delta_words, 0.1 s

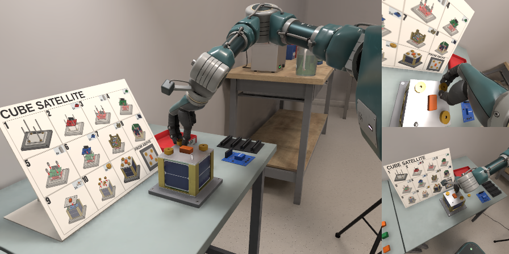R -29 297 791, 0 100 0, -56 1 83, 16, tips 16 31 124, 24 62 125, 6 62 125, -10 41 57, -22 40 53. Base. Camera 420, 0 31 95, 100 1 0

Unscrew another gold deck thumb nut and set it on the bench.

R away 1 ccw 25 tipleft 1 close 15t501511497i499493498m500494498r500501499l500500500 B500500500
